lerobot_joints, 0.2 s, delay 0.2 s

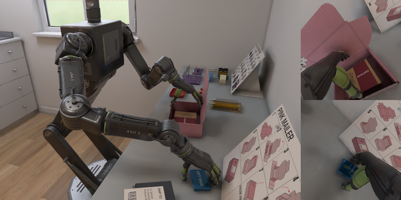R joints 47 51 -55 71 70 -43 -7, 587 -358 16, 2 0 -100, 95 32 2, 81, tips 15 -1 124, 21 95 125, 4 95 125, -12 96 122, -28 96 106. L joints 33 -1 -46 105 -9 -104 50, 475 -9 110, 5 0 -100, -99 -13 -5, 96, tips 15 19 119, 21 -113 120, 4 -114 121, -12 -114 118, -28 -110 99. Torso joints 421. Base. Camera 617 -973 590, -29 86 -42, 95 31 -1
{"right_j1.pos": 47.0, "right_j2.pos": 51.1, "right_j3.pos": -55.2, "right_j4.pos": 71.3, "right_j5.pos": 70.0, "right_j6.pos": -43.0, "right_j7.pos": -6.9, "right_grip.pos": 84, "right_thumb_x.pos": 15.3, "right_thumb_y.pos": -1.1, "right_thumb_z.pos": 124.3, "right_index_x.pos": 20.8, "right_index_y.pos": 94.6, "right_index_z.pos": 125.3, "right_middle_x.pos": 4.2, "right_middle_y.pos": 94.9, "right_middle_z.pos": 125.2, "right_ring_x.pos": -12.4, "right_ring_y.pos": 95.9, "right_ring_z.pos": 121.6, "right_little_x.pos": -27.5, "right_little_y.pos": 96.2, "right_little_z.pos": 106.4, "left_j1.pos": 32.8, "left_j2.pos": -0.7, "left_j3.pos": -45.9, "left_j4.pos": 105.4, "left_j5.pos": -8.7, "left_j6.pos": -104.1, "left_j7.pos": 49.9, "left_grip.pos": 100, "left_thumb_x.pos": 15.1, "left_thumb_y.pos": 19.4, "left_thumb_z.pos": 119.2, "left_index_x.pos": 20.8, "left_index_y.pos": -113.0, "left_index_z.pos": 120.0, "left_middle_x.pos": 3.7, "left_middle_y.pos": -114.4, "left_middle_z.pos": 121.4, "left_ring_x.pos": -12.3, "left_ring_y.pos": -113.6, "left_ring_z.pos": 117.8, "left_little_x.pos": -27.5, "left_little_y.pos": -109.6, "left_little_z.pos": 98.6, "t1.pos": 421.2, "forward.pos": 0.0, "left.pos": 0.0, "turn_left.pos": 0.0}

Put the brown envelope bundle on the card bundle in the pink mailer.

{"right_j1.pos": 47.0, "right_j2.pos": 51.2, "right_j3.pos": -55.2, "right_j4.pos": 71.6, "right_j5.pos": 69.9, "right_j6.pos": -43.1, "right_j7.pos": -6.6, "right_grip.pos": 61, "right_thumb_x.pos": 15.3, "right_thumb_y.pos": 11.1, "right_thumb_z.pos": 124.3, "right_index_x.pos": 20.8, "right_index_y.pos": 82.3, "right_index_z.pos": 125.3, "right_middle_x.pos": 4.2, "right_middle_y.pos": 82.9, "right_middle_z.pos": 125.2, "right_ring_x.pos": -12.4, "right_ring_y.pos": 83.9, "right_ring_z.pos": 121.6, "right_little_x.pos": -27.6, "right_little_y.pos": 89.4, "right_little_z.pos": 109.3, "left_j1.pos": 32.8, "left_j2.pos": -0.8, "left_j3.pos": -45.9, "left_j4.pos": 105.4, "left_j5.pos": -8.7, "left_j6.pos": -104.1, "left_j7.pos": 49.9, "left_grip.pos": 100, "left_thumb_x.pos": 15.2, "left_thumb_y.pos": 19.5, "left_thumb_z.pos": 119.2, "left_index_x.pos": 20.7, "left_index_y.pos": -113.7, "left_index_z.pos": 120.2, "left_middle_x.pos": 4.2, "left_middle_y.pos": -113.9, "left_middle_z.pos": 120.5, "left_ring_x.pos": -12.2, "left_ring_y.pos": -113.6, "left_ring_z.pos": 117.7, "left_little_x.pos": -28.1, "left_little_y.pos": -111.7, "left_little_z.pos": 96.9, "t1.pos": 421.2, "forward.pos": 0.0, "left.pos": -0.1, "turn_left.pos": 0.0}
